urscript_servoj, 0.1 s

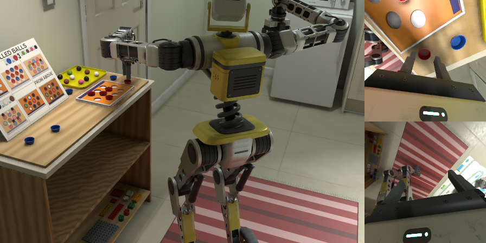R joints 46 101 -24 124 -71 104 -150, 279 -395 244, 0 0 -100, 0 -100 0, 110. L joints 82 35 -88 66 -95 85 -58, 558 248 60, 0 0 -100, 100 3 0, 47. Torso joints 377. Base. Camera -1310 759 851, 80 -35 -48, -38 -92 4
servoj([0.8115, 1.7576, -0.4275, 2.1597, -1.2377, 1.8178, -2.6217]) # right
rq_move(0) # right
servoj([1.4308, 0.6192, -1.5350, 1.1573, -1.6559, 1.4824, -1.0042]) # left
rq_move(146) # left
set_torso([0.377])
set_base([0.000, 0.000, 0.0000])

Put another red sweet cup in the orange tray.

servoj([1.4220, 0.6126, -1.5365, 1.1499, -1.6602, 1.4694, -1.0030]) # left
set_base([0.000, 0.000, -0.0001])
